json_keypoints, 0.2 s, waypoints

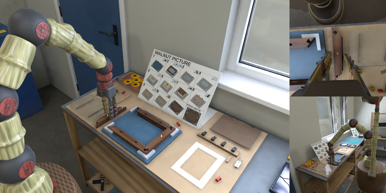R 536 136 829, 0 0 -100, 4 100 0, 46. Camera -37 -628 1597, 61 54 -58, 66 -75 -2
{"arm": {"points": [535.9, 135.7, 948.6, 534.8, 103.0, 828.5, 537.5, 168.9, 828.7]}}

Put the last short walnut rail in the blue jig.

{"arm": {"points": [536.0, 134.6, 944.8, 534.7, 113.9, 824.7, 536.3, 156.8, 825.0]}}
